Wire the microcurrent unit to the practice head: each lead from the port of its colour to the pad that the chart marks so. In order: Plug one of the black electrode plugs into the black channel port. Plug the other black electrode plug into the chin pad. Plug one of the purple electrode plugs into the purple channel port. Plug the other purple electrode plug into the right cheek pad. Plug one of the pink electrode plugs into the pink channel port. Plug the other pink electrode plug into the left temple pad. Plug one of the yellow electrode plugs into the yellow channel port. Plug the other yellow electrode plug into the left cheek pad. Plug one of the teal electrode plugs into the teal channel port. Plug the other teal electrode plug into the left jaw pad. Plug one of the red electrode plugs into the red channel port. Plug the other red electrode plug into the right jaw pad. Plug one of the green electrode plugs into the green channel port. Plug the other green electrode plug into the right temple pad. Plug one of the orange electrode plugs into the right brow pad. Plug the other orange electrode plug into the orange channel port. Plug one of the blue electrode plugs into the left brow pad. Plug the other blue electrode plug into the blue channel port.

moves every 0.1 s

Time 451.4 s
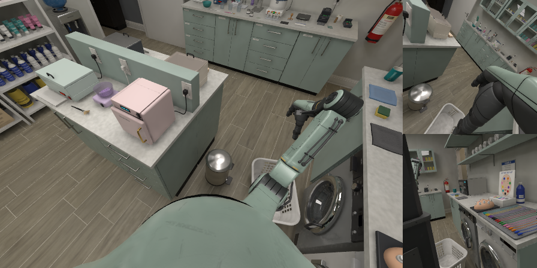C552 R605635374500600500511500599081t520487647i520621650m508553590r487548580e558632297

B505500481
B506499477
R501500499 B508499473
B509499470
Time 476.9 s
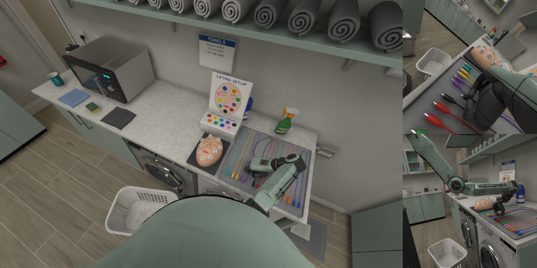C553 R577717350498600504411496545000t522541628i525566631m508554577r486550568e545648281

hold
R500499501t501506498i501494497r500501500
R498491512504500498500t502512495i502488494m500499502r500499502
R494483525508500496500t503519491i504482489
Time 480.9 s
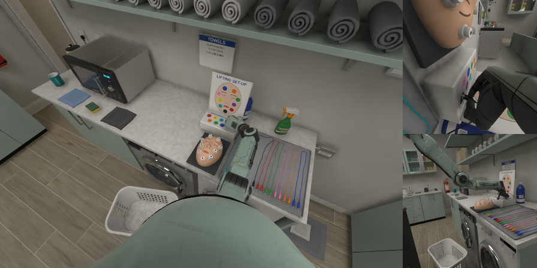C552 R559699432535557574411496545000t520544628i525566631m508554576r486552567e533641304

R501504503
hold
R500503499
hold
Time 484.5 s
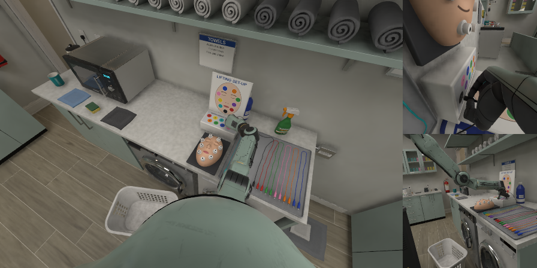C552 R559699433535557574411496545000t520543629i525566632m508554576r486552567e533640305

R499506497
hold
hold
hold
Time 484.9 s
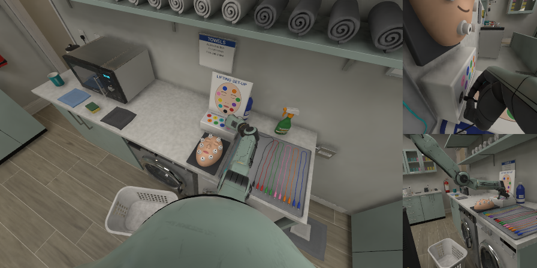C553 R559698433535557574411496545000t520543629i525566632m508554576r486552567e533640304

R500505498
R500503499
R498503498
R496503496
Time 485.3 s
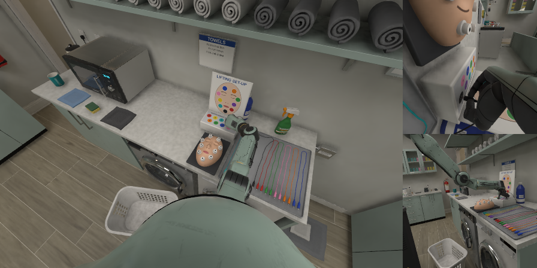C553 R559698433535557574411496545000t520543629i525566632m508554576r486552567e533640304

R497504494
R500504493
R502505495
R504505498
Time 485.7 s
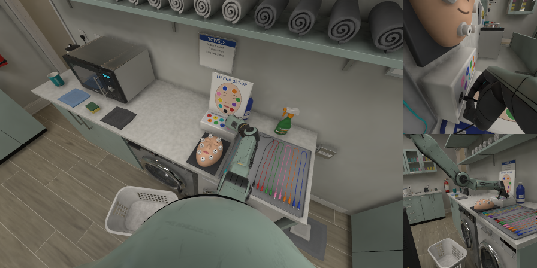C553 R559698432535557574411496545000t521543629i524566632m508554576r486552567e533641303

R502505500
R500505501
R499505498
R499505496
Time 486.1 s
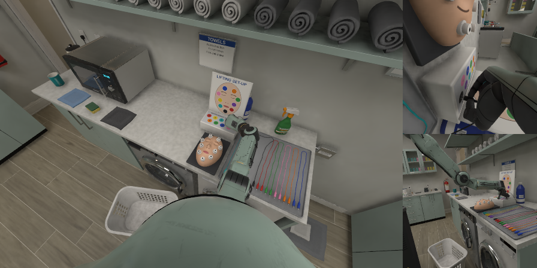C553 R559698433535557574411496545000t521543629i525566632m508554576r486552567e533640304

R499505496
hold
hold
Rt506522488i506477482
R500506496
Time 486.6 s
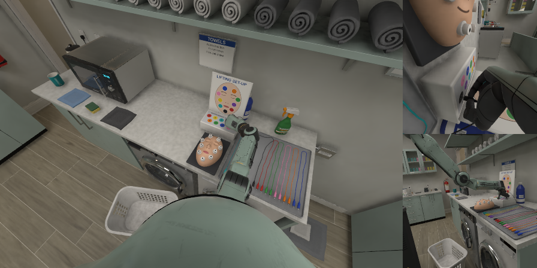C553 R559698433535557574411496545000t521543629i525566632m508554576r486552567e533640304

R499508496t506522487
R499511496
R499514495
R498517495
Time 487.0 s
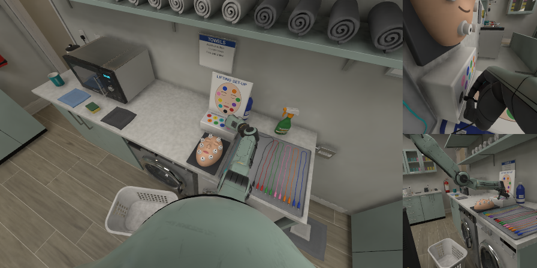C552 R559699433535557574411496545000t520543628i524566632m508554576r486552567e533640305

R498518495t505522486i505477483
R499517495
hold
hold
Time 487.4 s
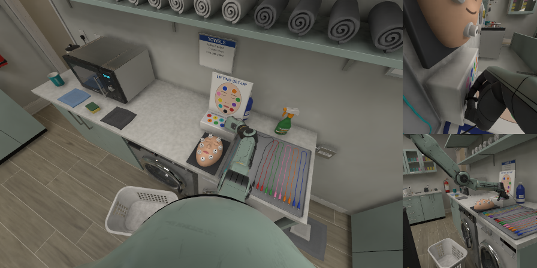C552 R559702432535557574411496545000t519544628i525567632m508554576r486552567e533640305

hold
R500505496
R500501497
R500499497
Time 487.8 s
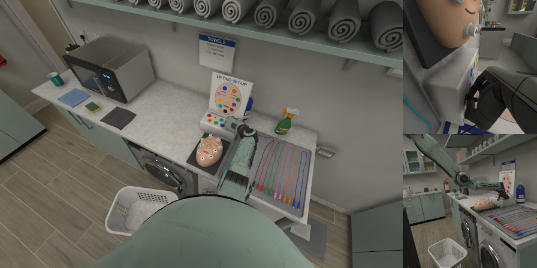C553 R558701432535557574411496545000t520544628i525567632m508554576r486552567e533640304

R500498497
R500498497
hold
hold
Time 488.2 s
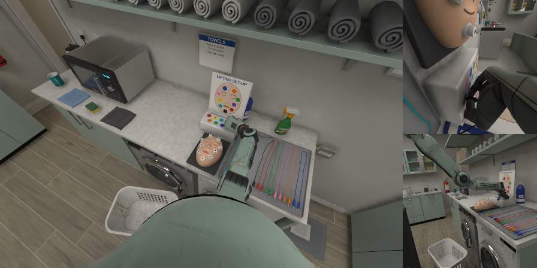C553 R558701432535558574411496545000t521544628i525567632m508554576r486552567e533640303

hold
hold
R500499498
R500498498
hold
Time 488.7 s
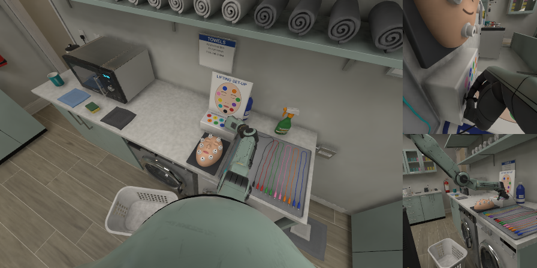C553 R558700432535557574411496545000t521543628i525567632m508554576r486552567e532640303

hold
hold
hold
hold
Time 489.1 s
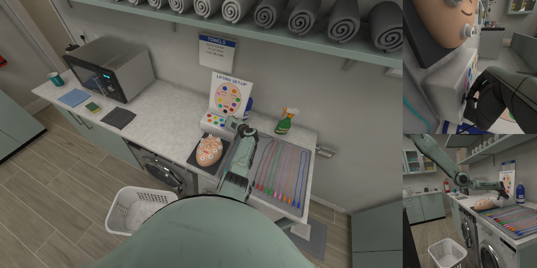C553 R559700432535558574411496545000t521543628i525567632m508554576r486552567e532641303

hold
hold
R501499500
R502497501
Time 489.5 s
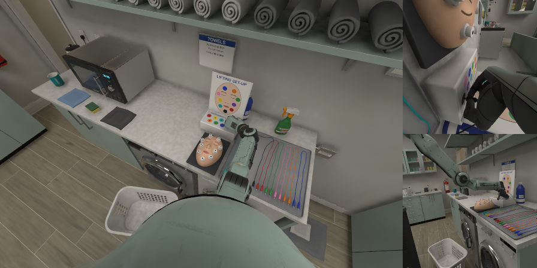C553 R559700432535558574411496545000t521543628i525567632m508554576r486552567e532641303

hold
hold
hold
R500500500
R500501500
